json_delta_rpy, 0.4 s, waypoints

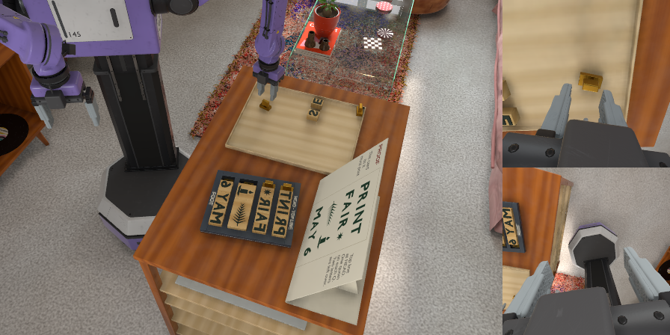R 489 -1 412, 0 0 -100, 0 -100 0, 94. L 85 502 84, 0 0 -100, -60 -80 0, 38. Base. Camera 1226 340 1156, -61 6 -79, 8 100 1

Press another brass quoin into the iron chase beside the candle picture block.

{"right": {"position": {"x": 0.4, "y": -0.1, "z": 0.1}}, "left": {"position": {"x": -14.5, "y": 0.6, "z": 0.8}, "rotation": {"roll": -0.1, "pitch": 0.0, "yaw": -0.9}}, "base": {"forward": 0.0, "left": -0.2, "turn_left": 0.0}}
